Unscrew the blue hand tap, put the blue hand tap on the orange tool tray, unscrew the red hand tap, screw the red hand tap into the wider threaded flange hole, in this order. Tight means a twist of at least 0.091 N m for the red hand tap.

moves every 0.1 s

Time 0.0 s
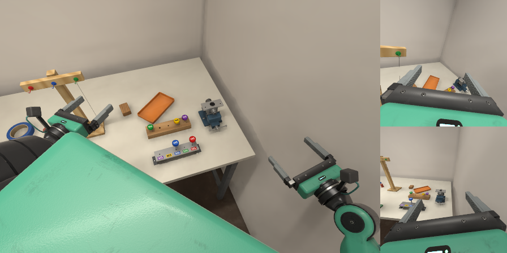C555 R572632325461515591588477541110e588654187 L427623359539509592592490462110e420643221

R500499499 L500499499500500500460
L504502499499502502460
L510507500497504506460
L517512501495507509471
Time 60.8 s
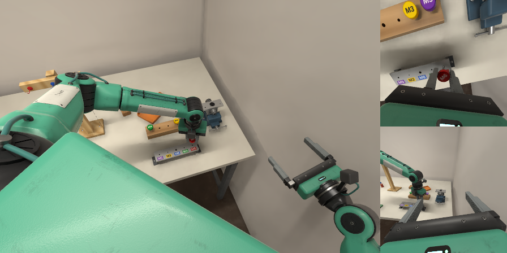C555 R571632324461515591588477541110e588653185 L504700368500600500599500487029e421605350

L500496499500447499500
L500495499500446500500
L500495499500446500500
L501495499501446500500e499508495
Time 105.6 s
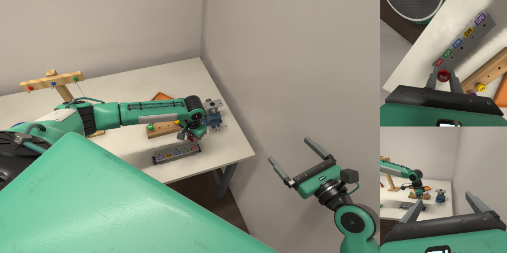C555 R572632324461515591588477541110e588654186 L504698368499600499417500555029e419620339

L502499501501445499500
L502500502501445499500
L502500502501445499500
L501500501501446499500e504514488
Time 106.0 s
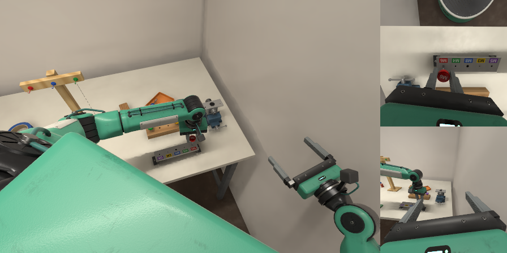C555 R572632324461515591588477541110e588654186 L504698368500600499403500476029e420627334

L501500501501445500500
L501499501501445500500
L501499501501445499500
L500498500501445499500e508516484
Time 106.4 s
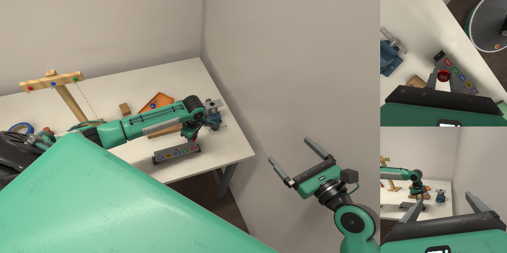C555 R571632324461515591588477541110e588654186 L504697368500600500453500412029e422634327

L500498500501445500500
L500498500500445500500
L500497499500449500500
L500497499501469500500
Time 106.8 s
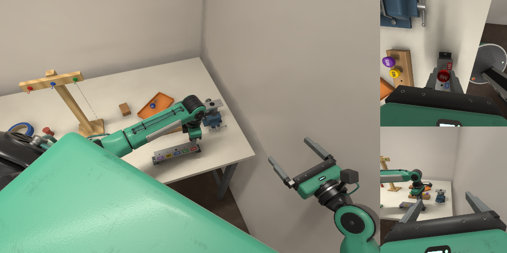C555 R571632324461515591588477541110e588653186 L504697369500600500527500404029e426641318

L500497499501489500500e506506493
hold
hold
L500498499500520500510
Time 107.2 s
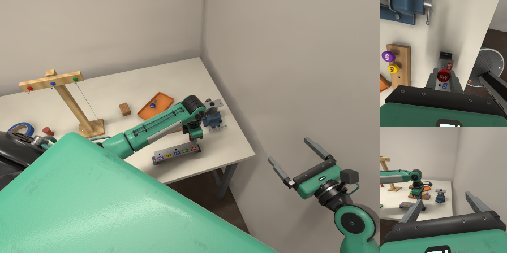C555 R571632324461515591588477541110e588653186 L504697369500600500528500404029e427643316

L500498499500540500500
L499499499500548500500
L499501499500548500500e490483519
L500501500500548500500
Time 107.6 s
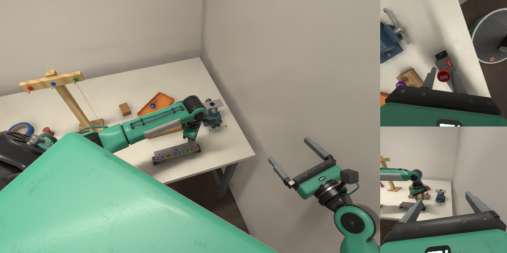C555 R571632324461515591588477541110e588654186 L504698369500600501457500410039e423637323

L500500500499548500500
L500499499499547500500
L500498499500547499500
L499499499500547500500e495484515
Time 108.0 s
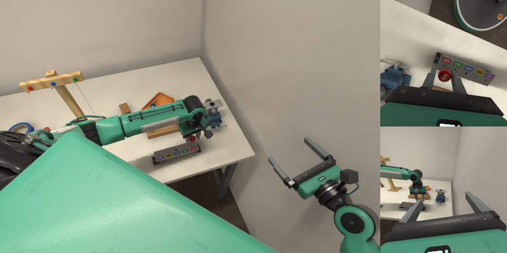C555 R571632324461515591588477541110e588653186 L504698369500600500408500460039e420631330

L499499499500548500500
L500499499499548500500
L500499499499544500500
L500499499500527500500
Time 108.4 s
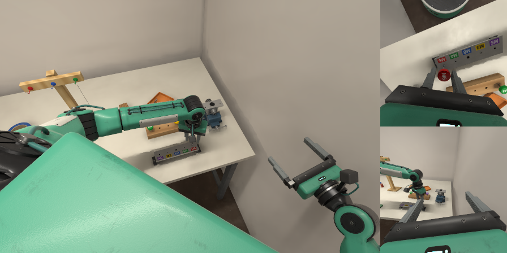C555 R571632324461515591588477541110e588653186 L504698369500600500402500521039e419625335

L500498499500510500500
hold
L500499499500499500461
hold
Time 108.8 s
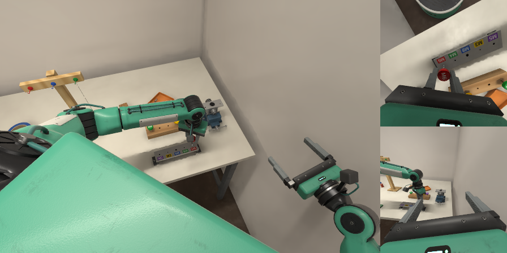C555 R571632324461515591588477541110e588653186 L504698369500600500404500530030e419624336

hold
hold
L500499499500497500500
L500499498500480500500
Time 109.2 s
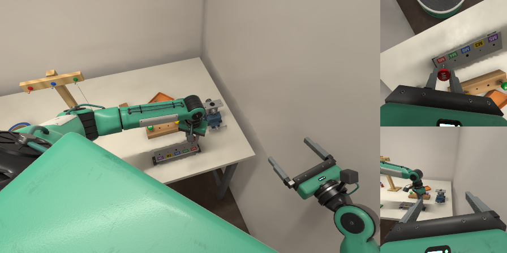C555 R571632324461515591588477541110e588653186 L504698369500600500403500524029e419624336

L500498498500462500500
L501498498500454500500e503511491
L501497498500452500500
L501497498501452500500
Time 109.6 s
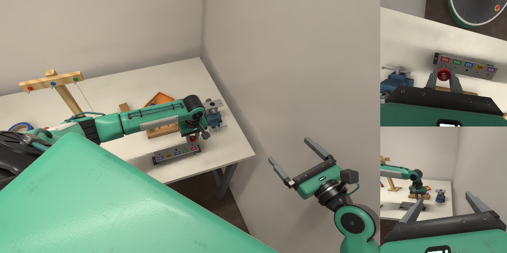C555 R571632324461515591588477541110e588653185 L504697368500600500410500456029e420629331

L502496498501452500500
L502496498500452499500
L502496498500452499500
L502497498500452499500e509514486
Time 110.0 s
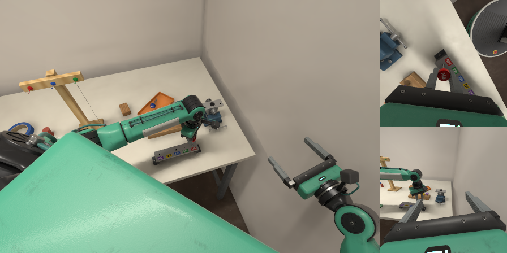C555 R571632324461515591588477541110e588653185 L504697368500600500462499408029e422636324

L503497498501452500500
L503497499501452500500
L503497499500455499500
L501498499500472500500e507508491
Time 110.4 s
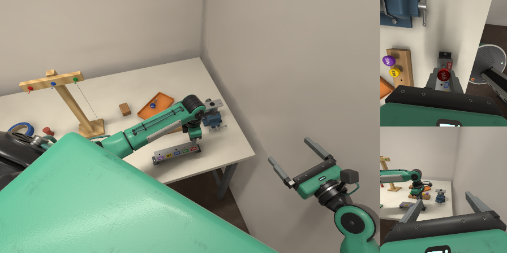C555 R571632324461515591588477541110e588653186 L504697369500600499528499404029e427642317

L500499499501490500500
hold
L499500499500500500500
L500497499
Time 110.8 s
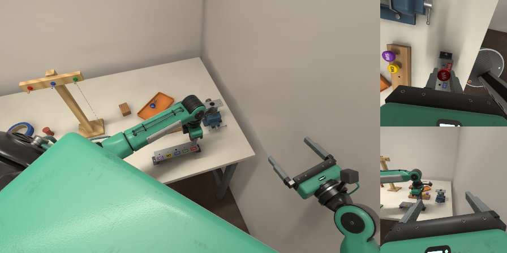C555 R571632324461515591588477541110e588653186 L504697369500600500531500405029e427643317

L500487499
L500475499
L500463499
L501456501
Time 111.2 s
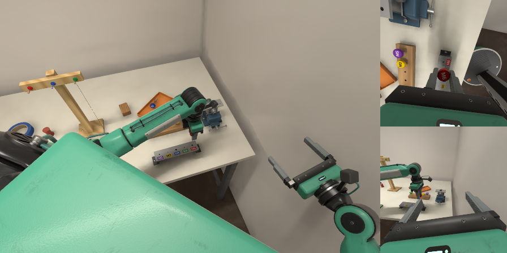C555 R571632324461515591588477541110e588654186 L504687369500600500531500405029e427642318

L504456510e508489519
L508462521e515486524
L512474531e522486525
L515485538e526486524
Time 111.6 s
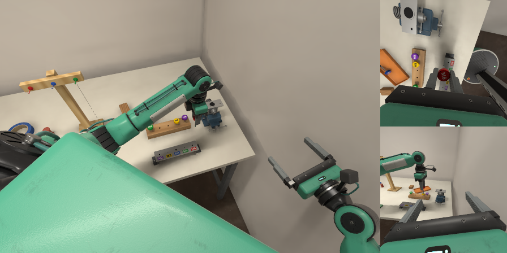C555 R571632324461515591588477541110e588653186 L508671380500600500531500405029e432637327

L516492542e528485524
L516496542
L516498542
L515499541501500499500
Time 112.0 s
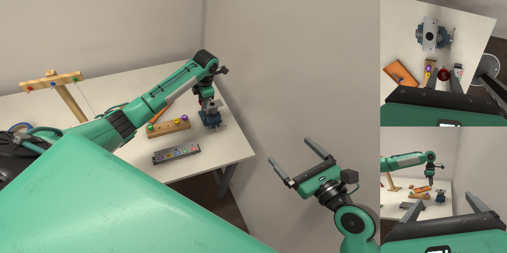C555 R571632324461515591588477541110e588653186 L515670399499600499531499405029e445630337

L514500537
L511502530
L507505520
L504507512
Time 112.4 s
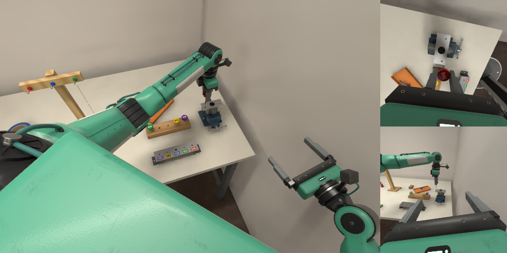C555 R571632324461515591588477541110e587653185 L519672410500600499531500405029e455623343

L502505505
hold
hold
hold
hold
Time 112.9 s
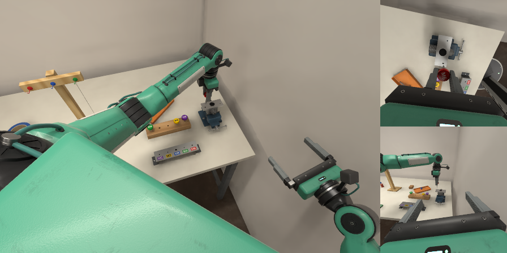C555 R571632324461515591588477541110e587653185 L520673412500600500531500405029e456623343

L498507499501500498500
L497513499502500496500
L497513499501500496500
L498508500
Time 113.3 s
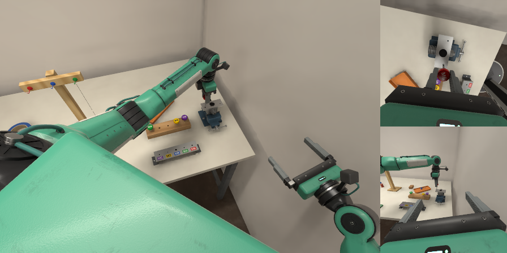C555 R571632324461515591588477541110e588653185 L519677412504600502531500405029e455625341

L499505499e500498501
L499503498501500500500
L499502498
L499503499
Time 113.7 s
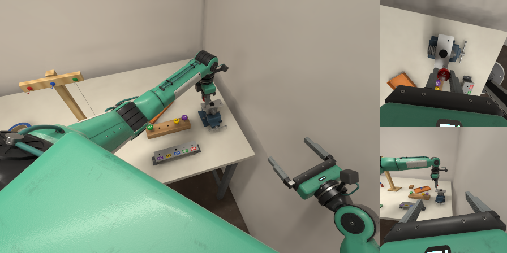C555 R571632324461515591588477541110e587653185 L519680411505600502531500405029e453625341

hold
hold
hold
hold
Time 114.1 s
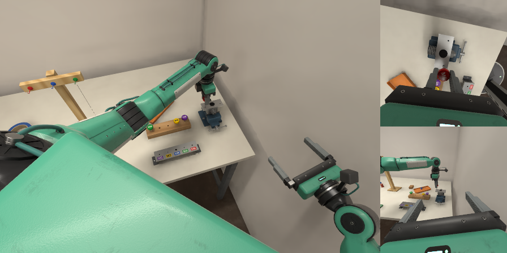C555 R571632324461515591588477541110e588653186 L519680412505600502531500405029e454625342

L499502499499507503504
L498502499498517505500
L499501499499533504500
L499501499500547502500
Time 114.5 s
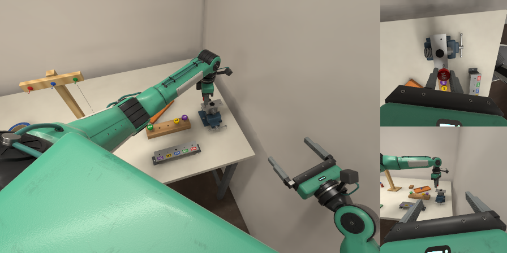C555 R571632324461515591588477541110e587653186 L519680412500600500495500400029e455623344

L499501499500554500500
L499500499500555500500e495488509
L499500499500555500500
L499500499500555500500
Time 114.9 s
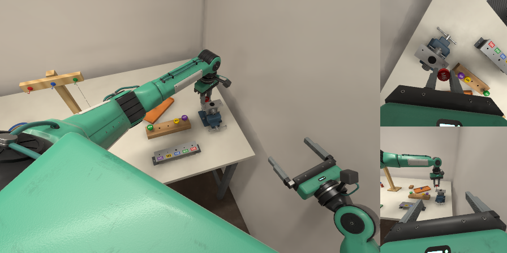C555 R571632324461515591588477541110e587653185 L519680412500600500423500436029e452619347

L500500499500555500500
L500500499500555500500
L500500499501555500500e497490508
L500500499501555500500
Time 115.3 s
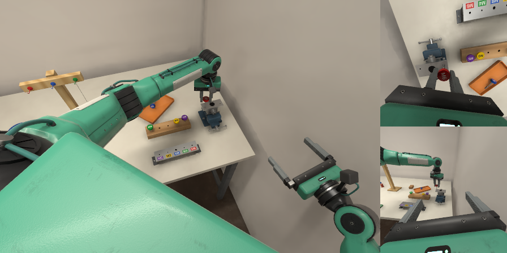C555 R571632324461515591588477541110e587653186 L519680412500600500401500514029e450615350

L499500499500555500500
L499500499500555500500
L499500499500554500500
L499499499500555500500
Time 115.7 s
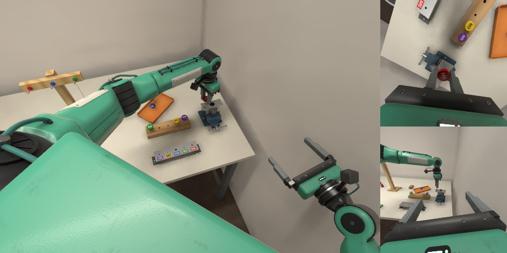C555 R571632324461515591588477541110e587653186 L519680412500600500444500583029e449611352

L499499499500555500500e500490505
L499499499501554500500
L499499499501555500500
L498499499501555500500
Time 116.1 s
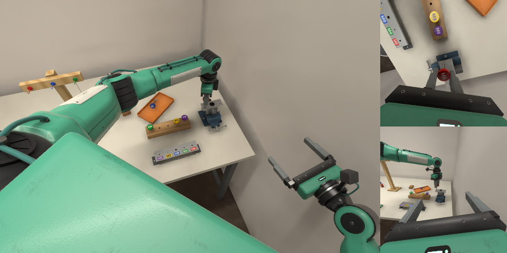C555 R571632324461515591588477541110e587653186 L520680411500600500523500597029e448608354

L498499499500554500500
L498498499500555500500
L498497500501554500500e500490505
L498497500501555500500
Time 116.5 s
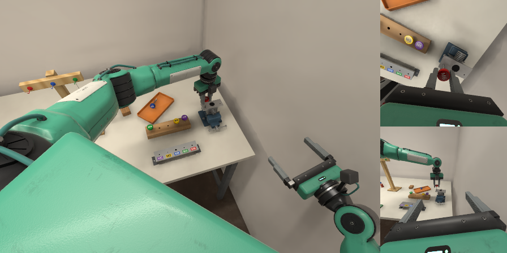C555 R571632324461515591588477541110e587654185 L519680411500600499587500549029e447605355

L498496500501555500500
L498496500501555500500
L499495500501555500500
L499495501501551499500
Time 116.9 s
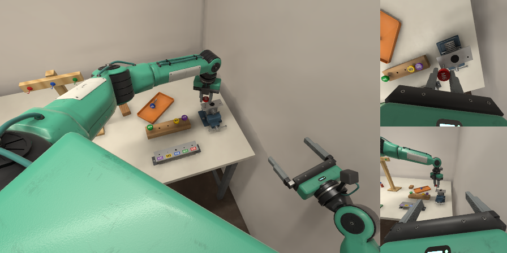C555 R571632324461515591588477541110e587653185 L519680411500600500595500469029e446603356

L499495501500532499500
hold
L499495500501501500500
hold
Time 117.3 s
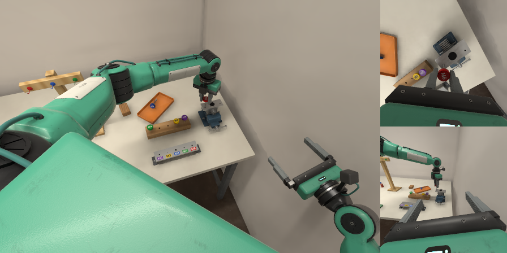C555 R571632324461515591588477541110e587653185 L519680411500600499587500451029e446602356

hold
L499495500500476500510e504498501
L499496500500453500500
L499496500500444500500
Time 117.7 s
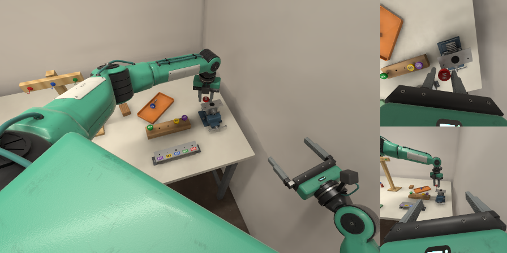C555 R571632324461515591588477541110e587653185 L519680411500600500600500493039e446602356

L500499499500445500500
L501500500500445501500
L501500499500445501500
L500500498500445500500e503505498
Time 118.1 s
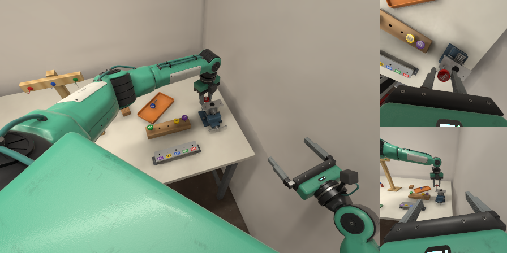C555 R571632324461515591588477541110e587653185 L519680411500600499572501570039e447606355

L500499498500445500500
L499498499500445500500
L500499499500445500500
L500499499500446500500
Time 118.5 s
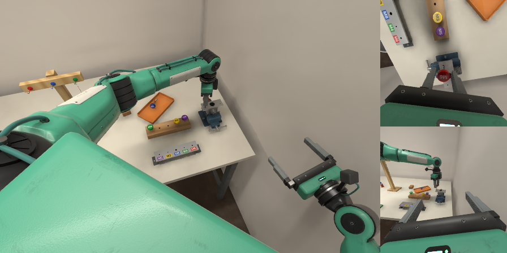C555 R571632324461515591588477541110e588653185 L519680411500600500496500600039e447608353

L500499499500446500500
L500499499500445500500
L500499498500446500500e505506497
L500499498499445500500
